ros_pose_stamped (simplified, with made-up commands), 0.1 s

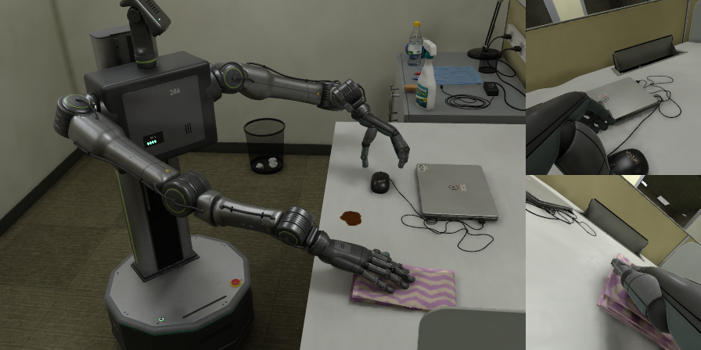R 874 158 716, 21 18 -96, 73 63 27, 32, tips 66 123 89, 31 167 120, 5 180 124, -20 167 122, -43 137 112. L 593 509 836, 29 -25 -93, -74 -67 -5, 90, tips 18 -2 148, 25 -110 149, 5 -109 149, -15 -111 145, -32 -108 129. Camera 1621 -595 1639, -74 47 -49, 57 82 -6
right_pose: {position: {x: 0.8743, y: 0.1582, z: 0.7162}, orientation: {x: 0.413, y: 0.901, z: 0.124, w: 0.057}}
right_gripper: {position: 0.0320}
right_thumb: {thumb_x: 0.0659, thumb_y: 0.1234, thumb_z: 0.0889}
right_index: {index_x: 0.0309, index_y: 0.1666, index_z: 0.1202}
right_middle: {middle_x: 0.0054, middle_y: 0.1798, middle_z: 0.1239}
right_ring: {ring_x: -0.0198, ring_y: 0.1667, ring_z: 0.1216}
right_little: {little_x: -0.0432, little_y: 0.1367, little_z: 0.1122}
left_pose: {position: {x: 0.5932, y: 0.5091, z: 0.8357}, orientation: {x: 0.896, y: -0.401, z: 0.184, w: 0.055}}
left_gripper: {position: 0.0896}
left_thumb: {thumb_x: 0.0180, thumb_y: -0.0020, thumb_z: 0.1478}
left_index: {index_x: 0.0249, index_y: -0.1095, index_z: 0.1490}
left_middle: {middle_x: 0.0049, middle_y: -0.1094, middle_z: 0.1491}
left_ring: {ring_x: -0.0148, ring_y: -0.1108, ring_z: 0.1446}
left_little: {little_x: -0.0323, little_y: -0.1082, little_z: 0.1291}

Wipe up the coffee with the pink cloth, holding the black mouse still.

right_pose: {position: {x: 0.8738, y: 0.1577, z: 0.7153}, orientation: {x: 0.413, y: 0.901, z: 0.120, w: 0.054}}
right_gripper: {position: 0.0314}
right_thumb: {thumb_x: 0.0662, thumb_y: 0.1234, thumb_z: 0.0888}
right_index: {index_x: 0.0310, index_y: 0.1667, index_z: 0.1203}
right_middle: {middle_x: 0.0053, middle_y: 0.1792, middle_z: 0.1246}
right_ring: {ring_x: -0.0198, ring_y: 0.1659, ring_z: 0.1224}
right_little: {little_x: -0.0436, little_y: 0.1378, little_z: 0.1111}
left_pose: {position: {x: 0.5918, y: 0.5084, z: 0.8051}, orientation: {x: 0.897, y: -0.398, z: 0.184, w: 0.054}}
left_gripper: {position: 0.0895}
left_thumb: {thumb_x: 0.0181, thumb_y: -0.0022, thumb_z: 0.1476}
left_index: {index_x: 0.0249, index_y: -0.1097, index_z: 0.1487}
left_middle: {middle_x: 0.0049, middle_y: -0.1096, middle_z: 0.1491}
left_ring: {ring_x: -0.0148, ring_y: -0.1106, ring_z: 0.1446}
left_little: {little_x: -0.0333, little_y: -0.1122, little_z: 0.1274}
